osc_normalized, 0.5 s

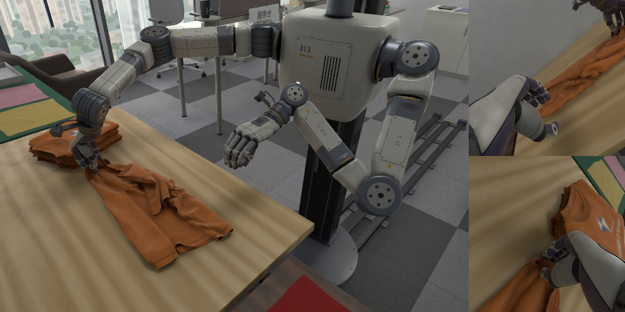R 615 -460 825, -3 24 -97, 11 -96 -24, 3, tips 15 40 123, 21 58 125, 4 60 125, -12 58 121, -28 60 109. L 414 -71 907, 41 -11 -91, -88 23 -42, 44, tips 14 -17 124, 21 -76 125, 4 -76 125, -13 -77 122, -28 -78 109. Base. Camera 978 353 1387, -66 -51 -55, -61 79 0

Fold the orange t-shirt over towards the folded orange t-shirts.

[-0.002, -0.009, -0.001, 0.000, 0.000, 0.000, 0.46, 0.002, -0.049, 0.003, 0.000, 0.045, 0.005, 0.000, 0.036, 0.005, 0.000, 0.042, 0.000, 0.000, 0.047, 0.001, 0.000, 0.000, 0.000, 0.000, 0.000, 0.000, 0.09, 0.000, 0.000, 0.000, 0.000, 0.000, 0.000, 0.000, 0.000, 0.000, 0.000, 0.000, 0.000, 0.000, 0.000, 0.000, 0.000, 0.000, 0.000]
